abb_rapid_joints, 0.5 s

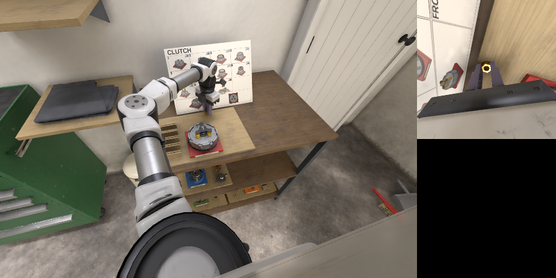R joints -14 93 98 66 84 84 10, 851 -201 34, 1 0 -100, -88 -48 -1, 18. Torso joints 655. Camera 244 -22 582, 61 -18 -77, -29 -96 0
MoveAbsJ [-14.4,93.5,98.4,66.0,83.7,83.6,10.4], vmax, fine, tool0;
g_MoveTo 18.1;
Set_torso [655.4];

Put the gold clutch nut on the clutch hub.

MoveAbsJ [-21.3,98.7,96.7,78.8,80.1,85.0,-25.9], vmax, fine, tool0;
g_MoveTo 0.3;
